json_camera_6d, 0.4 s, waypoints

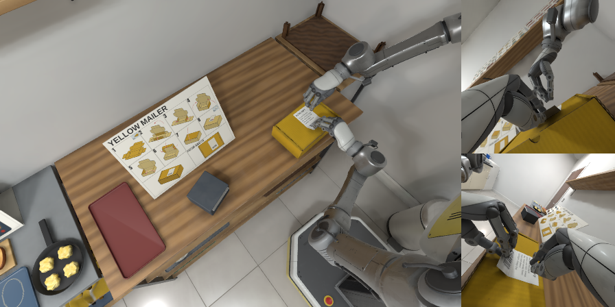R 330 -193 959, -19 52 83, -88 29 -38, 0, tips 18 46 134, 26 57 136, 7 57 134, -12 55 131. L 358 -120 945, -51 -30 81, 42 73 54, 0, tips 17 -41 134, 25 -53 135, 7 -54 135, -11 -53 131. Base. Camera 916, -5 -43 -90
{"right": {"position": [0.330, -0.193, 0.959], "rotation": [0.434, 0.803, -0.408, -0.882, 0.285, -0.376], "gripper": 0.000, "thumb": [0.018, 0.046, 0.134], "index": [0.026, 0.057, 0.136], "middle": [0.007, 0.057, 0.134], "ring": [-0.012, 0.055, 0.131]}, "left": {"position": [0.358, -0.120, 0.945], "rotation": [0.756, -0.607, 0.245, 0.415, 0.734, 0.538], "gripper": 0.000, "thumb": [0.017, -0.041, 0.134], "index": [0.025, -0.053, 0.135], "middle": [0.007, -0.054, 0.135], "ring": [-0.011, -0.053, 0.131]}, "base": [0.000, 0.000, 0.000]}

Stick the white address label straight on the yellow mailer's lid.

{"right": {"position": [0.316, -0.169, 0.979], "rotation": [0.434, 0.805, -0.406, -0.881, 0.284, -0.379], "gripper": 0.000, "thumb": [0.019, 0.049, 0.133], "index": [0.024, 0.054, 0.134], "middle": [0.007, 0.057, 0.134], "ring": [-0.012, 0.056, 0.131]}, "left": {"position": [0.358, -0.120, 0.945], "rotation": [0.756, -0.607, 0.246, 0.416, 0.734, 0.537], "gripper": 0.000, "thumb": [0.014, -0.050, 0.132], "index": [0.024, -0.048, 0.133], "middle": [0.006, -0.052, 0.134], "ring": [-0.011, -0.052, 0.130]}, "base": [0.000, 0.000, 0.000]}
